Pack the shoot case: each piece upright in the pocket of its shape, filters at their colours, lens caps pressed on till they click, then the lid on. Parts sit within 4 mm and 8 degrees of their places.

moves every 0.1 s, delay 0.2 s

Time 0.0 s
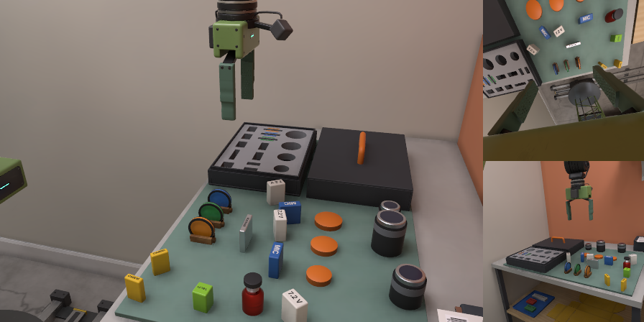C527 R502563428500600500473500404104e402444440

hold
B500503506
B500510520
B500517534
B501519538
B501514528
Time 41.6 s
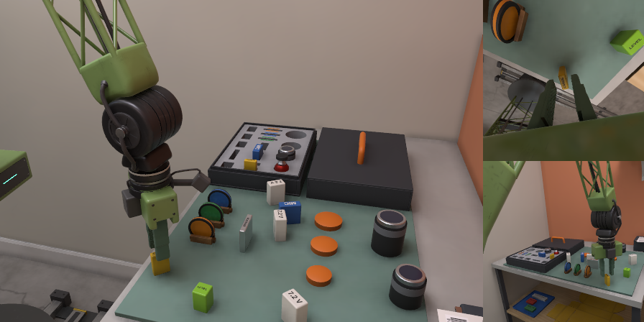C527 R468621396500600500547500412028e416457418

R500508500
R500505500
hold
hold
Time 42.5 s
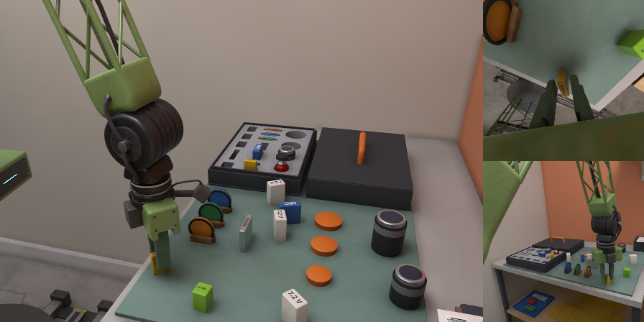C527 R468625396500600500547500412013e419459417

hold
hold
hold
R500492501
R501482502
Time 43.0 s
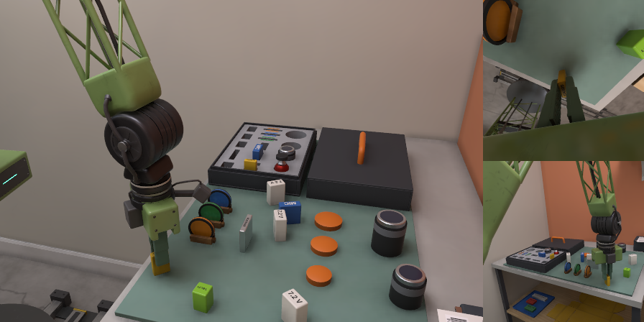C527 R468625396500600500547500412011e419459417

R504469507500502500500
R507462514500504500500
R512462525500506500500
R518468534500508500500
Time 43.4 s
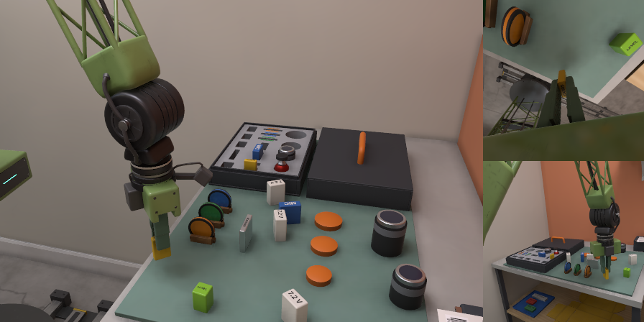C527 R470613399500600500544500410011e411452422

R522478541500511501500
R523485545500512500500
R525492547500512500500
R524496547501512500500
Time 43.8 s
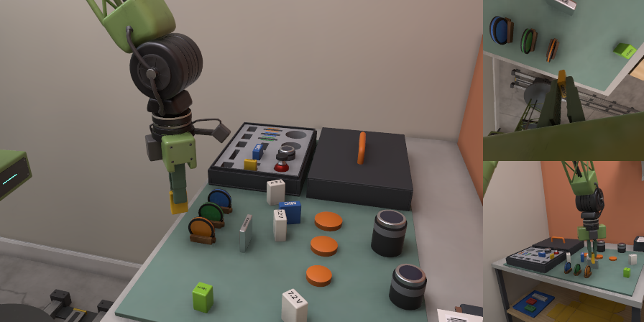C527 R478602416500600499530499405011e409448435

R525499547501512500500
R524501547500513500500
R525501548500513499500
R525500548501512499500
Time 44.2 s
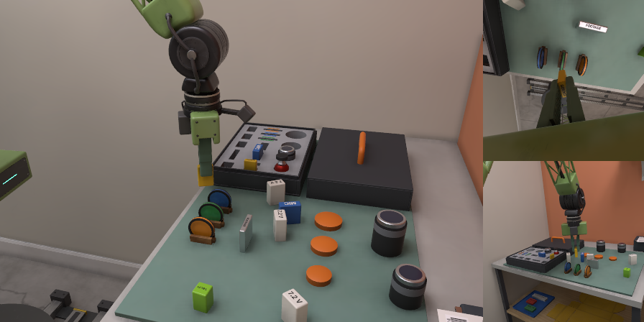C527 R489601437499600499512499401011e415450447

R524500547501512500500
R524502547500512500500
R525504547500512500500
R524505547501512499500
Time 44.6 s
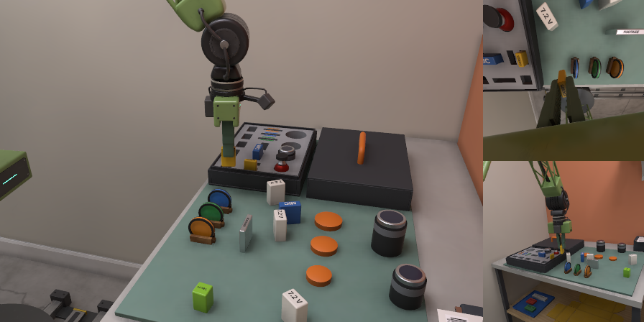C527 R499602458499600499493499400011e421454458

R522510542501512499500
R519514536500510500500
R513516525500506500500
R507516514500504500500
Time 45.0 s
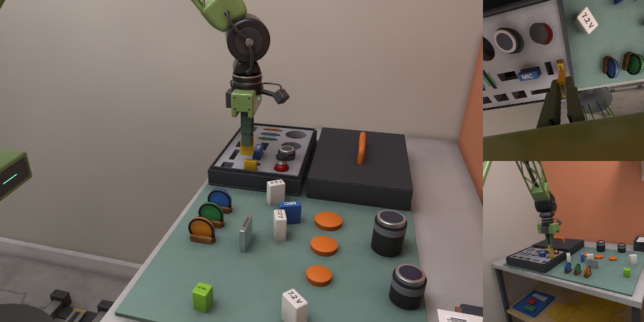C527 R509606476500600500476499403011e428460469

R502511506
R501508502
hold
hold
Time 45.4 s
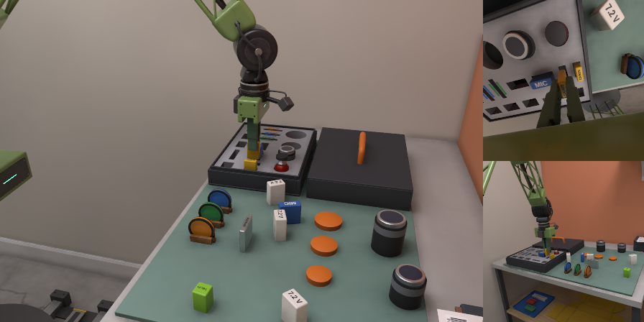C527 R510611480499600500473499404011e432463471

hold
R500500500
hold
R500502500
R500505499
R500507499
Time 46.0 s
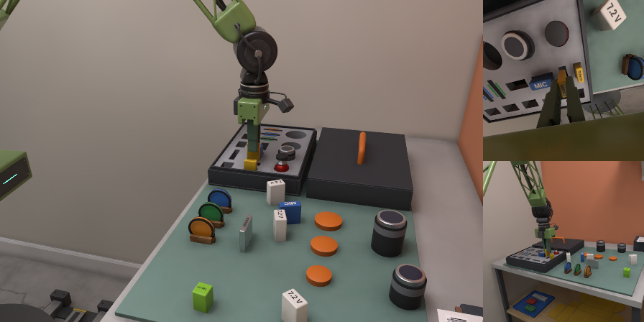C527 R510611480500600500473499404011e432464471

R500507500
R500508500
R500511500
R500512500
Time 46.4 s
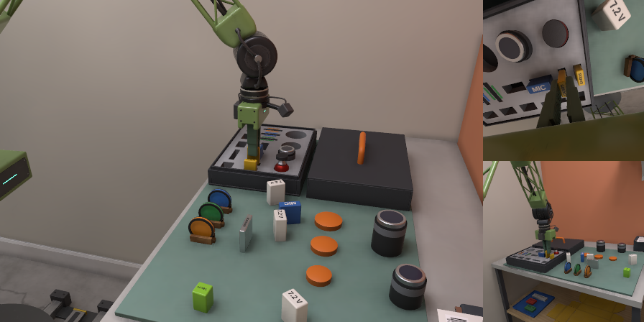C527 R510615480499600500473499404011e434465471

R500510500
R500506500
hold
hold
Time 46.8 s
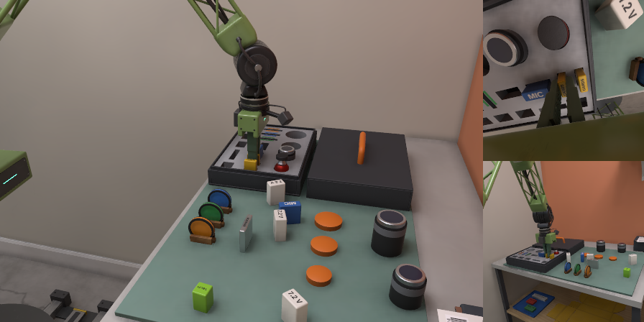C527 R510619480499600500473499404011e436467472

R500500500500500499510
R500500500500500499508
hold
hold
R500498500
